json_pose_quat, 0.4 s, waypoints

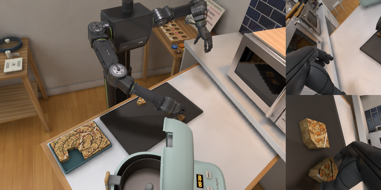R 603 34 25, 35 21 -91, -51 86 0, 29, tips 13 10 105, 12 67 105, 6 37 62, -8 34 55, -18 33 50. L 401 300 296, 0 -1 -100, -100 0 0, 81, tips 13 10 103, 18 -89 104, 3 -90 105, -11 -90 102, -24 -88 86. Base. Camera 1141 -608 991, -58 40 -71, 53 85 5
{"right": {"position": [0.603, 0.034, 0.025], "rotation": [0.199, -0.261, 0.943, 0.055], "gripper": 0.029, "thumb": [0.013, 0.010, 0.105], "index": [0.012, 0.067, 0.105], "middle": [0.006, 0.037, 0.062], "ring": [-0.008, 0.034, 0.055], "little": [-0.018, 0.033, 0.050]}, "left": {"position": [0.401, 0.300, 0.296], "rotation": [0.003, 0.708, -0.707, 0.004], "gripper": 0.081, "thumb": [0.013, 0.010, 0.103], "index": [0.018, -0.089, 0.104], "middle": [0.003, -0.090, 0.105], "ring": [-0.011, -0.090, 0.102], "little": [-0.024, -0.088, 0.086]}, "base": [0.000, 0.000, 0.000]}

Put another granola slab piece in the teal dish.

{"right": {"position": [0.603, 0.030, 0.048], "rotation": [0.203, -0.257, 0.943, 0.056], "gripper": 0.013, "thumb": [0.013, 0.018, 0.104], "index": [0.013, 0.059, 0.104], "middle": [0.006, 0.037, 0.057], "ring": [-0.008, 0.034, 0.052], "little": [-0.017, 0.033, 0.047]}}
